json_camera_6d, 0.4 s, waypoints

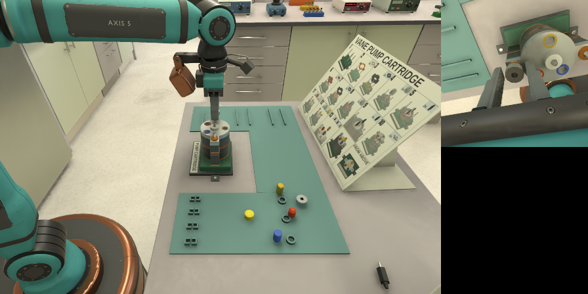R -15 -97 715, 1 78 63, -1 63 -78, 33. Camera 496, -1 -78 -63
{"arm": {"position": [-0.015, -0.097, 0.715], "rotation": [1.000, 0.000, -0.018, -0.014, 0.626, -0.780], "gripper": 0.033}}

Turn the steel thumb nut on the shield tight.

{"arm": {"position": [-0.015, -0.097, 0.715], "rotation": [0.999, -0.033, 0.024, 0.039, 0.624, -0.781], "gripper": 0.019}}
